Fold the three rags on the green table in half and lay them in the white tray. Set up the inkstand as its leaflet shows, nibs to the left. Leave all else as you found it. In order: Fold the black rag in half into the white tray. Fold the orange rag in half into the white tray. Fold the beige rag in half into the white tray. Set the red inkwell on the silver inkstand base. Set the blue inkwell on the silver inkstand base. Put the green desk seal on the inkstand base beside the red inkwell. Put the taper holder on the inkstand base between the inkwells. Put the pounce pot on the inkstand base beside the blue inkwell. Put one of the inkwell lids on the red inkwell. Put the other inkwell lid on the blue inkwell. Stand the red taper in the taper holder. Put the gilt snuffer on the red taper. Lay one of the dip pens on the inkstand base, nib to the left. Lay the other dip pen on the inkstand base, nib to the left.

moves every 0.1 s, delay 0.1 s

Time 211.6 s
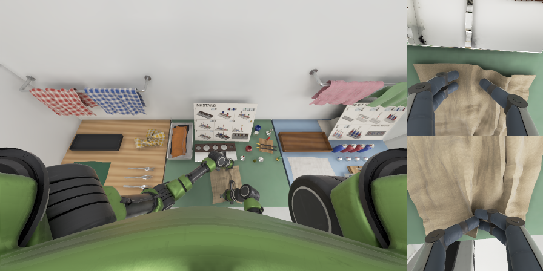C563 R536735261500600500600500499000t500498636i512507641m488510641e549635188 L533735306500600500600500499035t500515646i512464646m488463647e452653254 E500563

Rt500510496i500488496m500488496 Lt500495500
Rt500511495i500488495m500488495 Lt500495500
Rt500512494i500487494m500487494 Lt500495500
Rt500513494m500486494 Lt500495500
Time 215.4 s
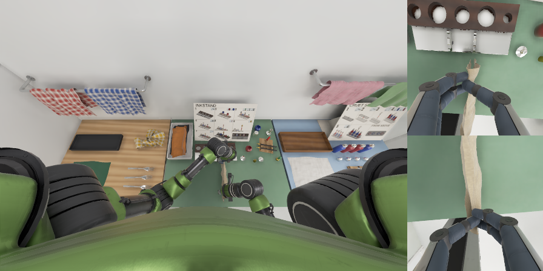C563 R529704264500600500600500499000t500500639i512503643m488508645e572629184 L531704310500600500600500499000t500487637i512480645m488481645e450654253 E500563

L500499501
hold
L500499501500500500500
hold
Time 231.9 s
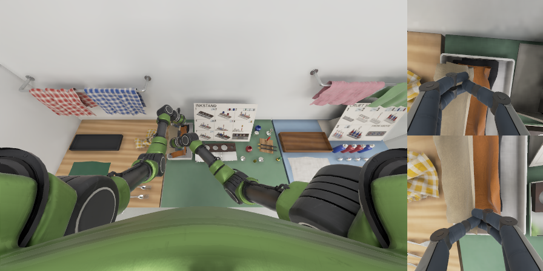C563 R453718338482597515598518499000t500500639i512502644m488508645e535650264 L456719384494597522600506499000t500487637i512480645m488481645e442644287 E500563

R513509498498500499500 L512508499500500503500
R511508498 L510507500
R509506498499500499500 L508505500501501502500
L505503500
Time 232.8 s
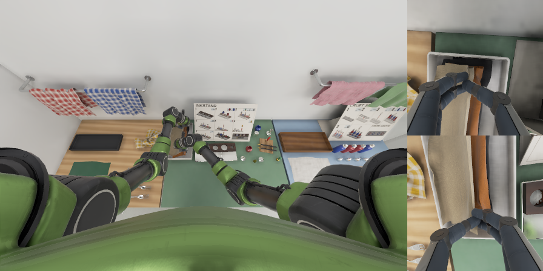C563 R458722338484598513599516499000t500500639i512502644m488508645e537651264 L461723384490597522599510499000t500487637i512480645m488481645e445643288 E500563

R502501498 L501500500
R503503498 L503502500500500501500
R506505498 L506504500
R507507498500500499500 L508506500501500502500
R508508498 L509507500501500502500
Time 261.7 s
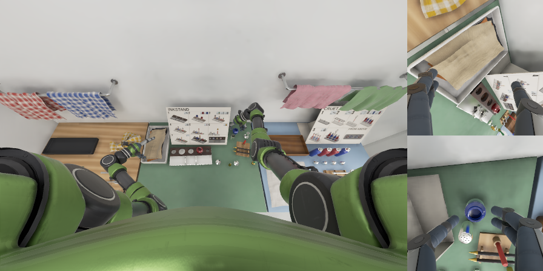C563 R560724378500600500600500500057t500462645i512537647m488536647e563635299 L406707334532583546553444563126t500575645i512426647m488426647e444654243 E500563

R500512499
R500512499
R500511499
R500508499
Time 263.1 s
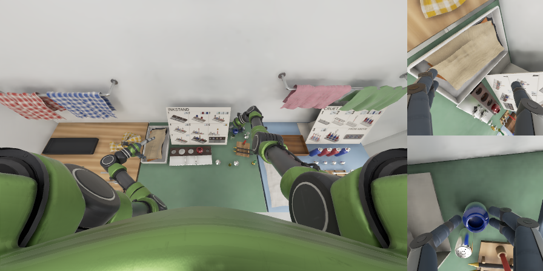C563 R560731378500600500600500500047t500467645i512532647m488532647e564631305 L406707334532583546553444563126t500575645i512426647m488426647e444654243 E500563

Rt500504500i500495500m500495500
Rt500501500i500495500m500495500
Rt500502500i500499500m500498500
Rt500506499i500497499m500497499
Rt500508499i500496499m500496499
hold
Ri500494499m500494499
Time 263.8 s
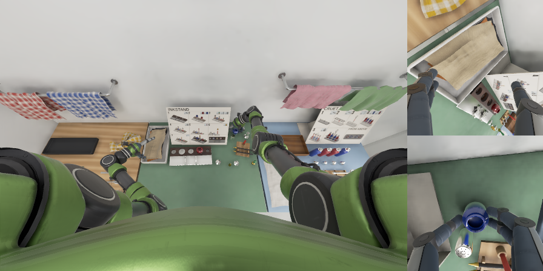C563 R560730378500600500600500500039t500471645i512528647m488528647e564631305 L406707334532583546553444563126t500575645i512426647m488426647e444654243 E500563

Rt500507498
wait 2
R501495499
R501490499
R502483498
R502478498500500499500
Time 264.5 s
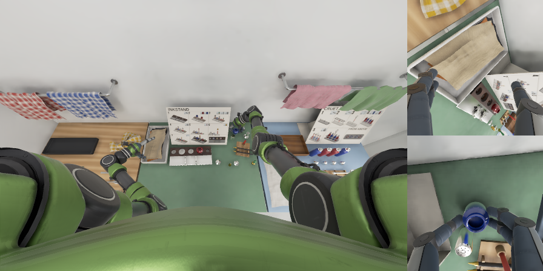C563 R561729378500600500600500500039t500472645i512528647m488528647e564632304 L406707334532583546553444563126t500575645i512426647m488426647e444654243 E500563

R502474497
R502473496
R502472491
R503473484
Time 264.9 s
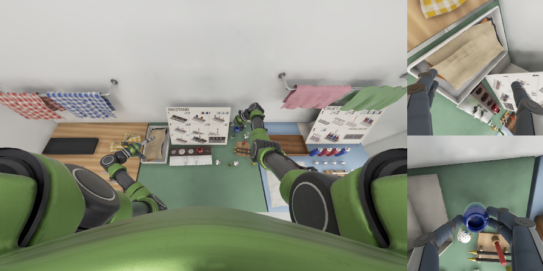C563 R561722378501600500600499500039t500472645i512528647m488528647e563637298 L406707334532583546553444563126t500575645i512426647m488426647e444654243 E500563

R502475476
R502479469
R500486461
R499492455
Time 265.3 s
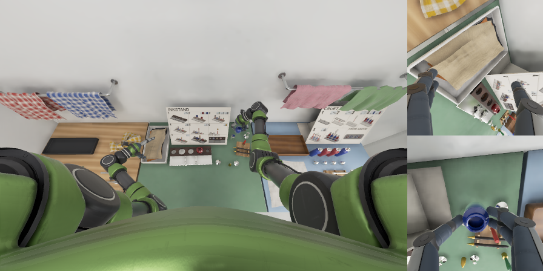C563 R562713371501600500600499500039t500472645i512528647m488528647e562643287 L406707334532583546553444563126t500575645i512426647m488426647e444654243 E500563

R497496452
R494498452
R481498458
R466499464
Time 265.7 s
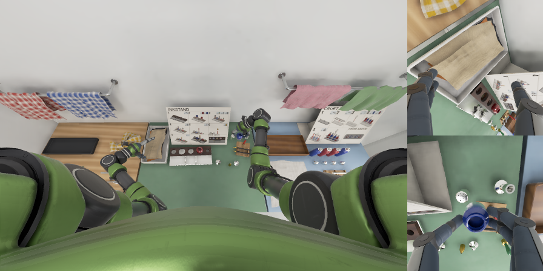C563 R561711356501600500600499500039t500472645i512528647m488528647e559650272 L406707334532583546553444563126t500575645i512426647m488426647e444654243 E500563

R455499470
R451500472
R449500475
R448500478
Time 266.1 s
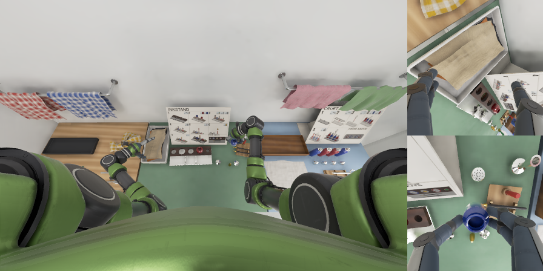C563 R548711345501600500600499500039t500472645i512528647m488528647e555653259 L406707334532583546553444563126t500575645i512426647m488426647e444654243 E500563

R447500485
R446501491
R445502495
R444502497
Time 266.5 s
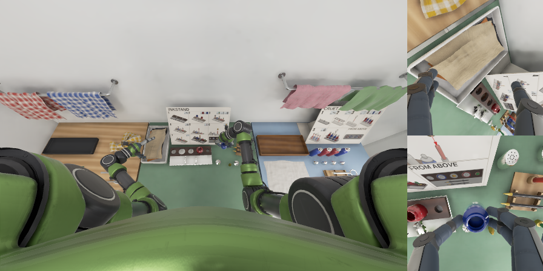C563 R530711340501600500600499500039t500472645i512528647m488528647e552654253 L406707334532583546553444563126t500575645i512426647m488426647e444654244 E500563

R444501497
R444501496
R444501496
R444501496
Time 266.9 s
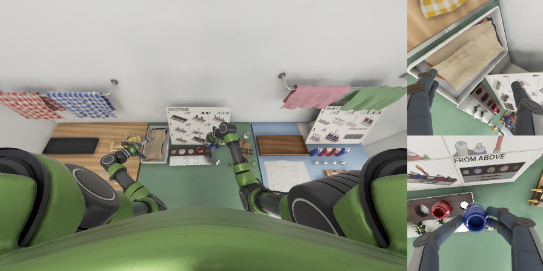C563 R511712339501600500600499500039t500472645i512528647m488528647e550653255 L406707334532583546553444563126t500575645i512426647m488426647e444654243 E500563

R445501496
R445500496
R445501496
R445501497
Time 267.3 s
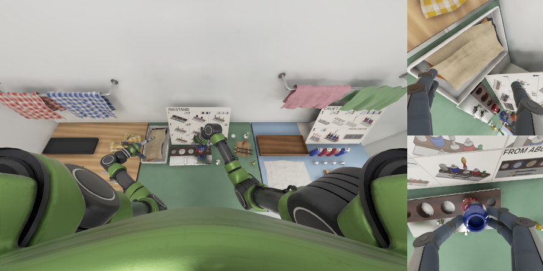C563 R491713338501600500600499500039t500472645i512528647m488528647e545652260 L406707334532583546553444563126t500575645i512426647m488426647e444654243 E500563

R449504497
R454506498
R458509498
R460510498
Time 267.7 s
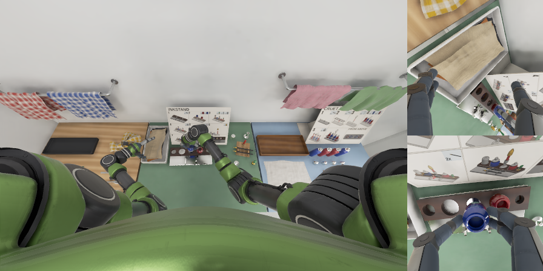C563 R473715337501600500600499500039t500472645i512528647m488528647e539650266 L406707334532583546553444563126t500575645i512426647m488426647e445654243 E500563

R464511498
R470511499
R481512499
R491513499
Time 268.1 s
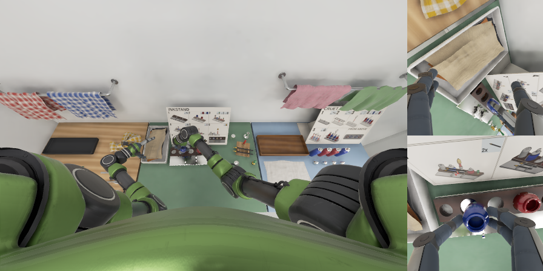C563 R460719337501600500600499500039t500472645i512528647m488528647e531648271 L406707334532583546553444563126t500575645i512426647m488426647e445654243 E500563

R499513499
R501510499
hold
hold
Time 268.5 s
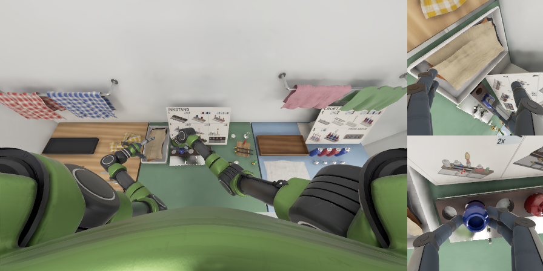C563 R458723337501600500600499500039t500472645i512528647m488528647e529646273 L406707334532583546553444563126t500575645i512426647m488426647e445654243 E500563

hold
R501500499
R501501499500501501500
R501502499
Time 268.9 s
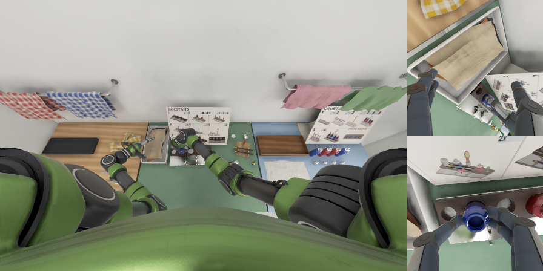C563 R458724337501600500600499500039t500472645i512528647m488528647e529646273 L406707334532583546553444563126t500575645i512426647m488426647e445654243 E500563

R501503499
R501504499
R501505500
R500506500
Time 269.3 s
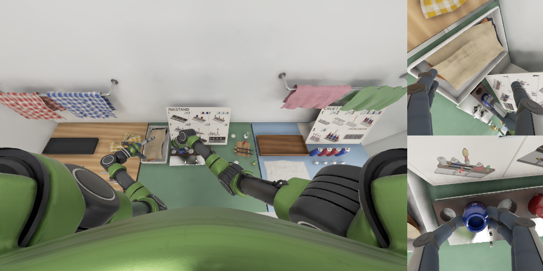C563 R458726337500600500600500499039t500472645i512528647m488528647e529646273 L406707334532583546553444563126t500575645i512426647m488426647e445654243 E500563

R501506499
R501505498
R501503499
R501502499
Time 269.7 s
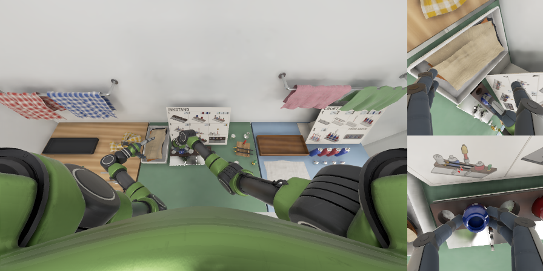C563 R458728337500600500600500499039t500472645i512528647m488528647e529646273 L406707334532583546553444563126t500575645i512426647m488426647e445654243 E500563

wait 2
Rt500504499i500495499m500495499
R501500499t500501500i500498500m500498500
Rt500499500i500501500m500501500
Rt500498500i500502500m500502500
Rt500497500i500504500m500504500
Rt500496500i500505500m500505500
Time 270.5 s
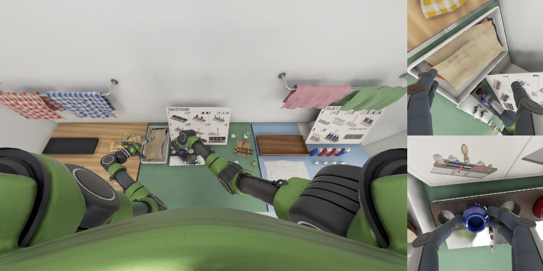C563 R458728337500600500600500499042t500470645i512529647m488529647e528646274 L406707334532583546553444563126t500575645i512426647m488426647e445654243 E500563

Rt500493500i500507500m500507500
hold
hold
hold
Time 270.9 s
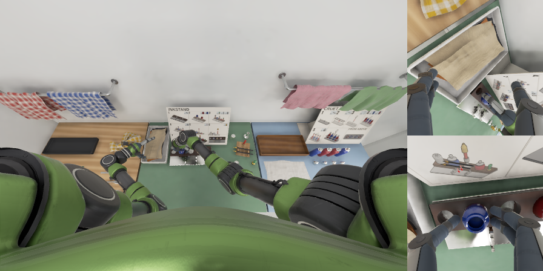C563 R458728337500600500600500499055t500464645i512536647m488535647e529646274 L406707334532583546553444563126t500575645i512426647m488426647e445654243 E500563

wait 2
R501490499
R501480499
R501472499501500500500
R501472499
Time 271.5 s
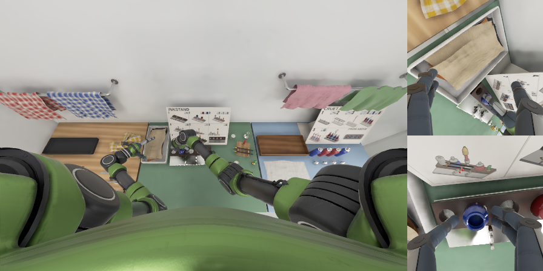C563 R458726337500600500600500499057t500462645i512537647m488537647e529646273 L406707334532583546553444563126t500575645i512426647m488426647e445654243 E500563

R501480499
hold
R501497499
hold
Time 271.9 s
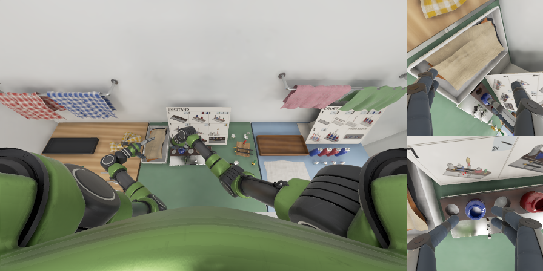C563 R458718337500600501600500499057t500462645i512537647m488537647e530647271 L406707334532583546553444563126t500575645i512426647m488426647e445654243 E500563

hold
R510498497500499500500t500508501i500491500m500491500
R520497495t500512501i500488500m500488500
R535496492t500505500i500496500m500496500
R544495491t500505499i500495499m500495499
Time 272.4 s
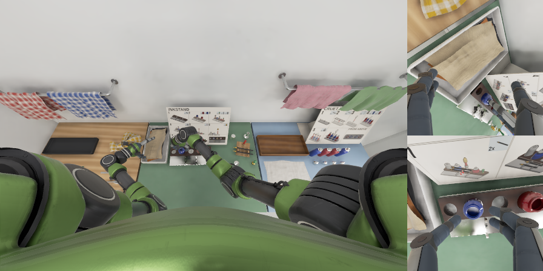C563 R460718336500600500600500500045t500469646i512531647m488530647e532648270 L406707334532583546553444563126t500575645i512426647m488426647e445654243 E500563

R551494489t500504499i500496499m500496499
R553494488i500497499m500496499
R553494488t500506499i500496499m500495499
R554494489t500501500i500498500m500499500
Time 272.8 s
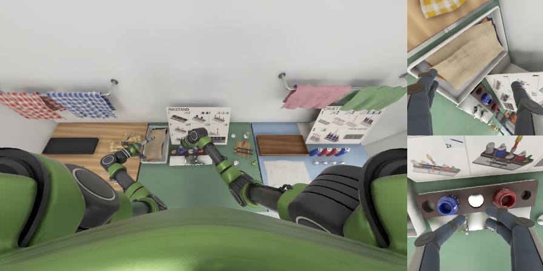C563 R476716333500600501600500500034t500474645i512526646m488525646e542652261 L406707334532583546553444563126t500575645i512426647m488426647e445654243 E500563

R555495489t500502500m500499500
R557496489t500498501i500500501m500501501
R559498489
R560499490
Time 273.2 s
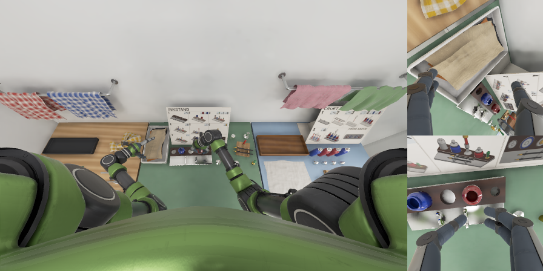C563 R494714330499600501600501500030t500476645i512524646m488524646e550654251 L406707334532583546553444563126t500575645i512426647m488426647e445654243 E500563

R561499490
R561499490
R561499490
R560499490
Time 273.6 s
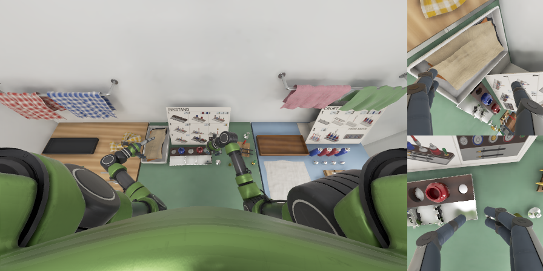C563 R515714326499600501600501500032t500475646i512524647m488524647e553654242 L406707334532583546553444563126t500575645i512426647m488426647e444654244 E500563

R560499490
R560499490
R561499491
R561499491
